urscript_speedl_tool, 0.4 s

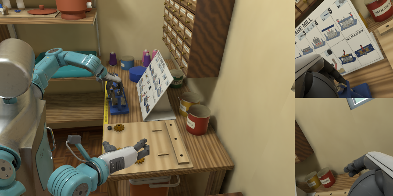R -55 469 479, -3 40 92, 100 -2 4, 96, tips 15 -12 123, 21 106 124, 4 106 125. L -160 624 1019, 0 100 0, -85 0 -53, 25, tips 15 -21 124, 14 -78 126, 6 -43 74. Base. Camera 1616, 1 54 84, 100 -3 0

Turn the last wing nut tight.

speedl(in_tool([0.000, 0.000, 0.000, 0.00, 0.00, 0.00]), a=5) # right
rq_move(0) # right
set_thumb([0.000, 0.000, 0.000]) # right
set_index([0.000, 0.000, 0.000]) # right
set_middle([0.000, 0.000, 0.000]) # right
speedl(in_tool([-0.064, 0.017, 0.000, 0.00, -0.01, -0.06]), a=5) # left
rq_move(201) # left
set_thumb([0.000, 0.000, 0.000]) # left
set_index([0.002, 0.012, 0.000]) # left
set_middle([0.000, 0.000, 0.000]) # left
set_base([0.000, 0.000, 0.000])
